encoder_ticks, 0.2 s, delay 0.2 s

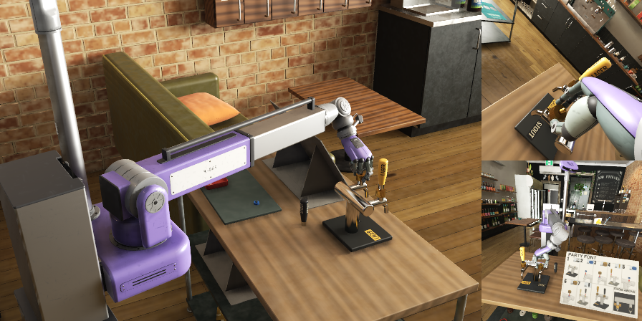R joints -8 89 290 -36 -94 97, 829 4 964, 0 1 -100, 0 -100 -1, 30, tips 15 25 122, 24 68 123, 6 70 123, -9 31 78, -18 32 70. Torso joints 681. Base. Camera -367 -1189 1886, 46 76 -46, 84 -54 -4
1953,3059,290,1635,982,3156,30,15,25,122,24,68,123,6,70,123,-9,31,78,-18,32,70,681,0,0,2048

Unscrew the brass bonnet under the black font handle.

1952,3059,305,1639,931,3220,10,16,35,119,23,61,122,6,64,121,-9,31,76,-17,32,69,681,0,0,2048
